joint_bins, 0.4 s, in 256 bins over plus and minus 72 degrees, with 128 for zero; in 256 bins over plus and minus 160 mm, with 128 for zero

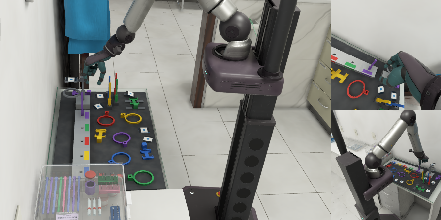R joints 20 51 8 106 -40 -17 25, 584 -47 973, 4 11 -99, 100 5 5, 18, tips 15 24 125, 15 70 126, 7 44 74, -10 40 66, -22 39 59. Torso joints 853. Base. Camera 403 1453 1812, -7 -84 -54, -100 2 9

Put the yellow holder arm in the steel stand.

160 131 138 130 62 120 175 49 128 128 128 128 128 128 128 128 128 128 128 128 128 128 128 127 128 128 128
